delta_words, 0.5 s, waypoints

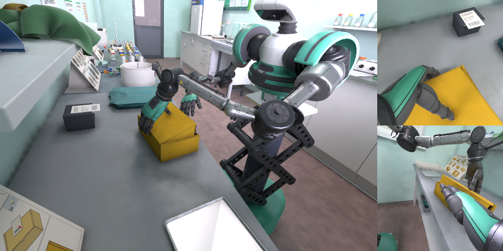R 69 408 790, 30 87 -39, -33 -29 -90, 29, tips 56 104 75, 27 143 97, 5 153 102, -18 143 99, -39 120 89. L -106 370 671, 13 85 50, 80 -39 45, 96, tips 16 13 123, 21 -106 124, 4 -106 126, -13 -106 122, -28 -104 102. Base. Camera 1244, 3 50 87, 100 -7 0

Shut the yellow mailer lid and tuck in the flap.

R right 10 up 12 away 34 tipaway 0 close 1t500500501i500500500m500500501r499501498l500503496 L right 6 down 10 away 4 tipnear 5 tipleft 9t498498500i500500501m499502500r500502500l500500500 B500500500
